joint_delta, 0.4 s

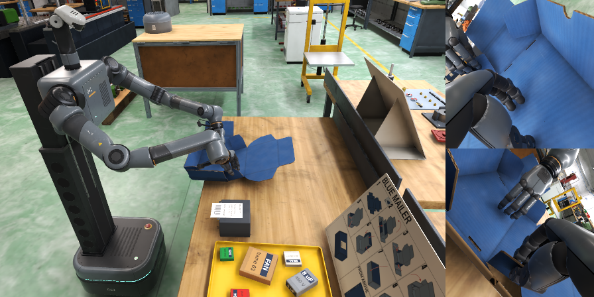R joints 46 27 -26 64 79 -67 -82, 695 -117 71, 34 12 -93, -6 99 11, 0, tips 17 38 124, 24 54 124, 6 53 125, -13 51 121. L joints 39 31 -40 80 72 -60 -56, 625 72 20, 19 -2 -98, -9 100 -4, 50, tips 15 -16 123, 27 -83 125, 6 -82 124, -16 -84 121. Torso joints 674. Base. Camera 763 -1159 843, -8 84 -53, 100 8 -4

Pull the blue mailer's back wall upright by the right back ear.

R501498495501493502512500t501512496i500496498m500496498r500497499 L499491495472505506482504t502503500i500500500r500500500 T499 B500500500
